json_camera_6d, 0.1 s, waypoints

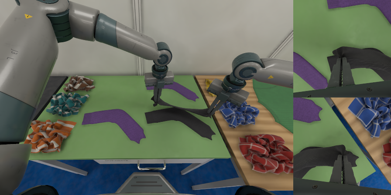R 328 70 549, 0 67 74, 71 52 -47, 3. L 57 7 607, 0 67 75, 99 -11 9, 3. Base. Head 0 48. Camera 1371, 0 -67 -75
{"right": {"position": [0.328, 0.070, 0.549], "rotation": [0.702, -0.531, 0.474, 0.712, 0.521, -0.471], "gripper": 0.003}, "left": {"position": [0.057, 0.007, 0.607], "rotation": [-0.143, -0.739, 0.659, 0.990, -0.108, 0.094], "gripper": 0.003}, "base": [0.000, 0.000, 0.000], "head": [0.001, 0.838]}

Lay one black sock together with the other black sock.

{"right": {"position": [0.328, 0.082, 0.551], "rotation": [0.704, -0.530, 0.473, 0.710, 0.521, -0.474], "gripper": 0.000}, "left": {"position": [0.056, 0.019, 0.609], "rotation": [-0.134, -0.741, 0.658, 0.991, -0.099, 0.091], "gripper": 0.001}, "base": [-0.001, -0.001, 0.000], "head": [0.004, 0.837]}
